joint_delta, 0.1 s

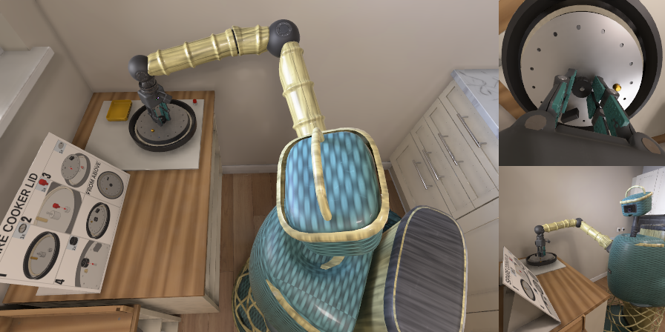R joints 129 44 53 96 -63 -80 -126, 773 -274 896, 0 0 -100, 22 97 0, 31. Torso joints 410. Base. Camera 117 228 1672, 24 -49 -84, -89 -46 1

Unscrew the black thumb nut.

R494500506500495495419491 B500500500
